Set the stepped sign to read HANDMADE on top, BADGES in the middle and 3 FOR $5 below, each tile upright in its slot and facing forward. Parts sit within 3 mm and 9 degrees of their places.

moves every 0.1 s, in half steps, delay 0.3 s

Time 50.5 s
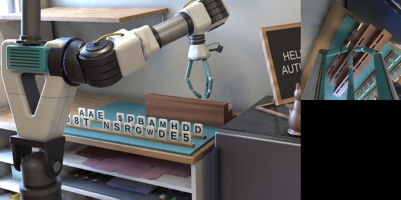C516 R541627718511599500454504411021t500483700i515509700m486509699e539541629

R298498408502396486500
R298500414499394483500e472466521
R302500422496394483500e454462545
R310500434491394482500
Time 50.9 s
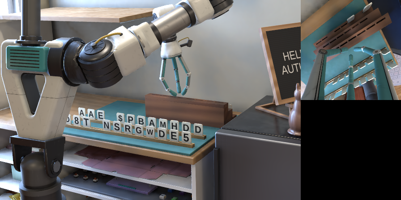C516 R514622706516598509500509400021t500483700i515509700m486509699e540530619

R315500447489394483500
R326502461486394483500
R335502476484396484500e411490597
R343502491482396487500
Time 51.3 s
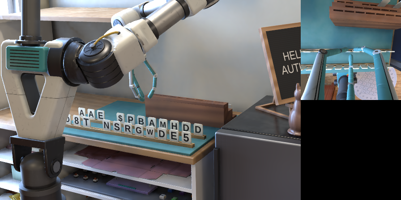C516 R482622695518597517557504418021t500483700i515509700m486509699e534523623

R353500504481396489500
R361500519476394491500
R371500533477394494500
R376500545474394497500e421552582
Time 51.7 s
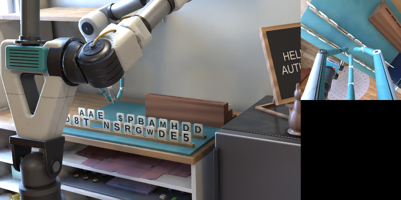C516 R455622692517597519593491464021t500483700i515509700m486509699e520520638

R383504556476394501500
R391518565476394503500
R398536569476398506500
R415556564481408507500
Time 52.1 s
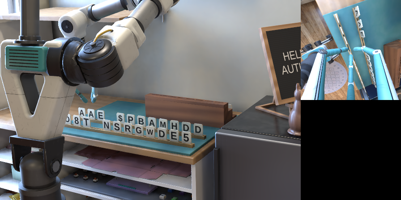C516 R434622697511599513596486524021t500483700i515509700m486509699e506524652

R430566556485424508500
R449560538491444508500
R465544526495462506500
R481526513499478504500
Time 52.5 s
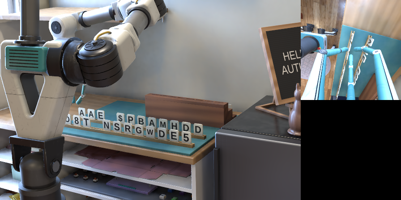C516 R417628708504600503569495572021t500483700i515509700m486509699e494537663

hold
hold
hold
hold
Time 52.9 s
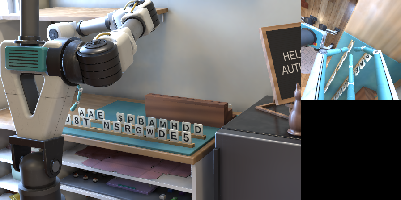C516 R411636712500600500552500585021t500483700i515509700m486509699e488546668

R500514497500498500500
R498528499t500503500i497498500m502499500
R498542499500496500500t500505500i495497500m504498500
R500544497500498500500t500505500
R501536496t500505500i495497500m503498500
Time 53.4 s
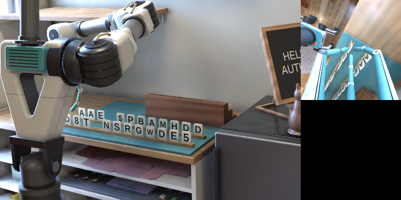C516 R411636713500600500551500586021t500483700i515509700m486509699e489547668

R501524496t500505500i495497500m503498500
R501514496t500505500i495497500m503498500
Rt500501500i500499500m504498501
Rt500500499m504497500
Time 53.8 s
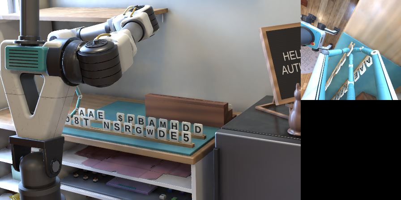C516 R410643713500600500550500587010t500489700i509506700m490506699e488551669

Ri501499499m504497500
R500498497t500502499i498498499m501498499
R500490497t500509497i490494496m508494496
R500480497t500515495i483490493m516490492e492492501
